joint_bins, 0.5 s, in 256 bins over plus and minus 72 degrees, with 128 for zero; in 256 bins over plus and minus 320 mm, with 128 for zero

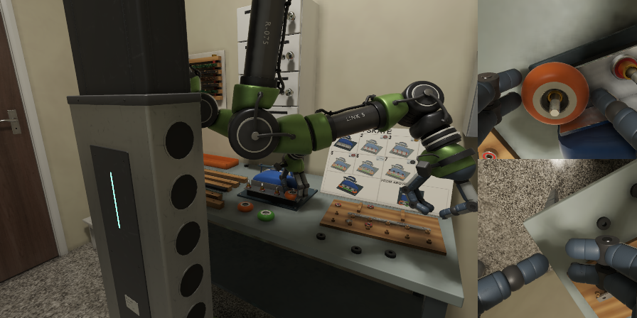R joints 53 -16 120 -34 -83 -121, 219 -502 162, 0 1 -100, 40 92 1, 14, tips 0 -16 130, 12 15 131, -12 15 131. L joints -52 19 63 -35 -98 -65, 412 -105 55, -1 -1 -100, 46 89 -1, 61, tips 0 39 144, 12 -39 147, -12 -40 147. Torso joints 710. Base. Camera -413 -450 426, 79 55 -26, 57 -82 -3

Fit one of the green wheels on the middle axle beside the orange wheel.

128 128 128 128 128 128 27 128 128 128 128 128 128 128 128 128 128 123 145 128 120 125 133 128 128 128 128 128 128 128 128 128 128 128 128 128
